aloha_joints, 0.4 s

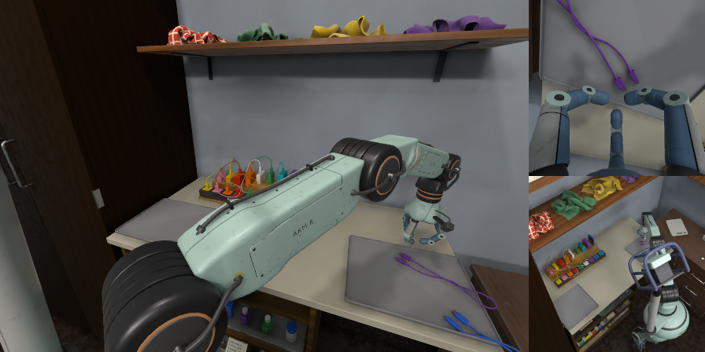R joints 34 65 37 3 73 -120, 576 -386 74, 0 1 -100, 8 100 1, 24, tips 0 -20 133, 17 10 133, -17 10 133. Torso joints 309. Base. Camera -150 -185 551, 85 35 -40, 38 -93 0
[0.587, 1.142, 0.649, 0.060, 1.283, -2.094, 0.17, 0.000, -0.020, 0.133, 0.017, 0.010, 0.133, -0.017, 0.010, 0.133, 0.309, 0.000, 0.000, 0.000]

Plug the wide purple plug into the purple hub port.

[0.590, 1.151, 0.650, 0.059, 1.269, -2.094, 0.17, 0.000, -0.020, 0.133, 0.017, 0.010, 0.133, -0.017, 0.010, 0.133, 0.309, 0.000, 0.000, 0.000]
